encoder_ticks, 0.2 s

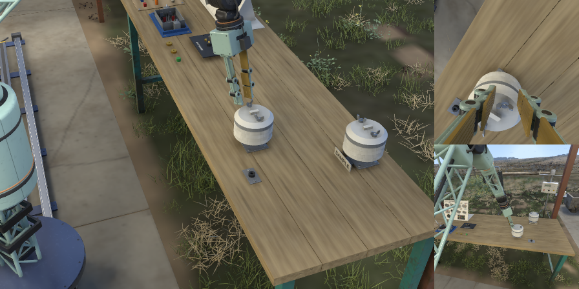R joints 46 44 100 -25 30 74, 570 -657 161, -5 -26 -96, 99 -15 -1, 43. Torso joints 170. Base. Camera -789 -1374 1201, 66 40 -63, 52 -85 1
2568,2543,3184,1760,2392,2892,43,170,0,0,2048

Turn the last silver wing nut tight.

2594,2557,3133,1929,2451,2718,43,170,0,0,2048
